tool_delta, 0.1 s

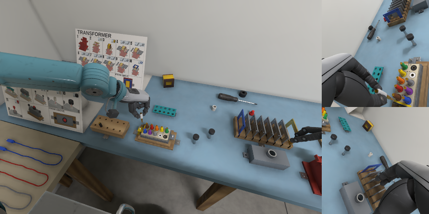R 411 384 163, 1 100 0, -26 0 97, 96, tips 15 -12 123, 21 106 124, 4 106 125. L -75 432 352, -1 100 0, -82 -1 -57, 0, tips 15 -36 124, 16 -57 125, 6 -44 67. Base. Head 15 48. Camera 578, 0 74 67, 100 0 0

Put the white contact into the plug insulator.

R500500500 L543473502500500500500t500494498i501505498m500500501 B500500500
